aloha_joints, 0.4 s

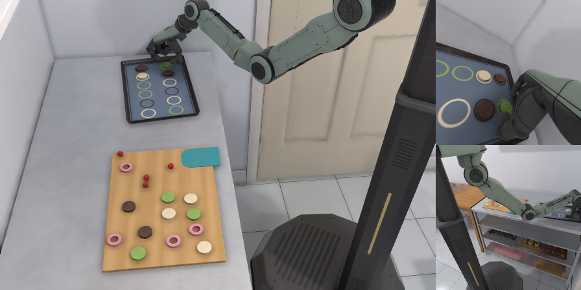R joints 19 37 71 15 -72 -24, 786 -165 825, 2 0 -100, 100 9 2, 28, tips 22 24 129, 22 88 130, 8 53 89, -14 49 79. Torso joints 571. Base. Camera -112 1126 1796, 35 -66 -67, -89 -46 0
[0.325, 0.647, 1.233, 0.263, -1.263, -0.418, 0.24, 0.022, 0.024, 0.129, 0.022, 0.088, 0.130, 0.008, 0.053, 0.089, -0.014, 0.049, 0.079, 0.571, 0.000, 0.000, 0.000]

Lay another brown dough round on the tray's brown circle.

[0.240, 0.554, 1.467, 0.209, -1.385, -0.300, 0.24, 0.022, 0.023, 0.129, 0.022, 0.089, 0.130, 0.008, 0.053, 0.089, -0.014, 0.049, 0.079, 0.571, 0.000, 0.000, 0.000]
